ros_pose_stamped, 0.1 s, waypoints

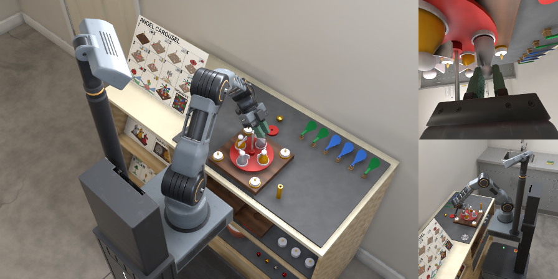R 488 23 130, -1 -65 -76, 100 0 -1, 19. Base. Camera -457 -639 1421, 46 46 -76, 69 -72 -2
pose: {position: {x: 0.4878, y: 0.0235, z: 0.1297}, orientation: {x: 0.663, y: 0.663, z: -0.248, w: 0.244}}
gripper: {position: 0.0194}
base: {forward: 0.0000, left: 0.0000, turn_left: 0.000}

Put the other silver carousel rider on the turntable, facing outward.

pose: {position: {x: 0.4879, y: 0.0239, z: 0.1221}, orientation: {x: 0.664, y: 0.663, z: -0.243, w: 0.245}}
gripper: {position: 0.0145}
base: {forward: -0.0002, left: 0.0000, turn_left: 0.000}
